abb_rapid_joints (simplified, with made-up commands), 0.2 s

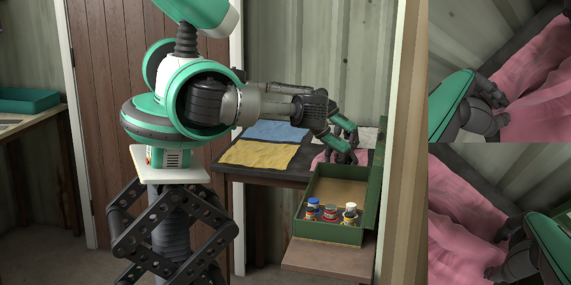R joints 87 0 -104 68 -131 82 -71, 563 55 796, 0 1 -100, 86 -51 -1, 47, tips 14 13 127, 22 67 123, 6 84 125, -9 40 62, -21 39 56. L joints 73 33 -72 52 91 -47 -33, 672 209 796, 1 0 -100, -75 66 0, 9, tips 15 -33 124, 24 -54 126, 6 -60 125, -10 -40 65, -21 -39 59. Torso joints 236. Base. Camera -242 -1381 1487, 24 91 -34, 96 -26 -3
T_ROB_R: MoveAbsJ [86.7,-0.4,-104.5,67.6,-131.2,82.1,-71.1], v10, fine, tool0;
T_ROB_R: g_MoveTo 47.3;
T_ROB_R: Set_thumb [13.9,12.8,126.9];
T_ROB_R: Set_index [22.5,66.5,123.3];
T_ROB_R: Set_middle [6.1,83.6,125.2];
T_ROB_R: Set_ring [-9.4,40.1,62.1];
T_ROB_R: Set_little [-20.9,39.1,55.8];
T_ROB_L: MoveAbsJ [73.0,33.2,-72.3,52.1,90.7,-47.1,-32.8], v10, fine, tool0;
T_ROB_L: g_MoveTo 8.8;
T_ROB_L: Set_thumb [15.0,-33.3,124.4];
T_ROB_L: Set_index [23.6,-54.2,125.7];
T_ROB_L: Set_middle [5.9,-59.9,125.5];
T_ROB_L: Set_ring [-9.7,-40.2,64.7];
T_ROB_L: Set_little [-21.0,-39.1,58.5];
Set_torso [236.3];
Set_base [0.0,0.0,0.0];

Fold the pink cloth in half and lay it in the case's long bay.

T_ROB_R: MoveAbsJ [86.6,-0.3,-104.9,67.1,-131.6,81.9,-71.0], v30, fine, tool0;
T_ROB_R: g_MoveTo 15.4;
T_ROB_R: Set_thumb [17.0,38.2,120.3];
T_ROB_R: Set_index [22.4,58.5,121.3];
T_ROB_R: Set_middle [6.0,75.3,123.1];
T_ROB_R: Set_ring [-9.5,40.2,59.4];
T_ROB_R: Set_little [-20.4,40.1,53.8];
T_ROB_L: MoveAbsJ [73.0,32.9,-72.4,51.6,90.8,-47.3,-33.2], v20, fine, tool0;
T_ROB_L: g_MoveTo 7.5;
T_ROB_L: Set_thumb [15.1,-33.7,124.3];
T_ROB_L: Set_index [23.4,-52.7,125.3];
T_ROB_L: Set_middle [5.9,-59.8,125.3];
T_ROB_L: Set_ring [-9.8,-40.1,64.1];
T_ROB_L: Set_little [-21.1,-39.1,58.3];
Set_base [0.2,-0.1,0.0];
